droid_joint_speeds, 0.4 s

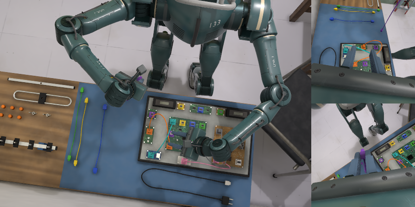R joints 120 44 -99 93 -36 110 80, 359 -185 333, -50 19 -85, 37 93 -1, 13. L joints 88 20 -76 65 123 -74 120, 543 -27 237, -14 -73 -66, -98 21 -2, 34. Torso joints 316. Base. Camera 666 -87 1420, -21 -2 -98, -14 99 1

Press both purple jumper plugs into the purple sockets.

[0.05, -0.29, 0.12, -0.12, 0.63, -0.22, 0.57, 1.00, -0.14, 0.20, -0.02, 0.75, -0.05, -0.03, 0.02, 0.69, 0.001, 0.000, 0.000, 0.000]
